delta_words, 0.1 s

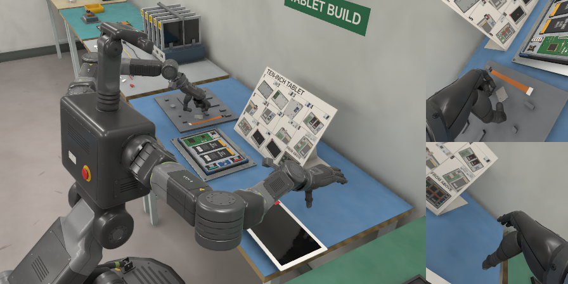R 332 773 923, 37 91 20, 72 -42 55, 96, tips 15 -12 123, 21 106 124, 4 106 125, -13 107 122, -28 104 102. L -65 845 1533, 2 100 2, -100 2 3, 25, tips 17 -19 106, 16 -75 108, 7 -44 74, -10 -40 66, -21 -39 60. Base. Camera 878, 0 55 84, 100 -1 0

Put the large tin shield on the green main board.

R right 0t500500500 L left 1 down 2 away 3 tipnear 1 ccw 2 tipleft 1 open 1t500500500i500500500m500500500r500500500l500500500
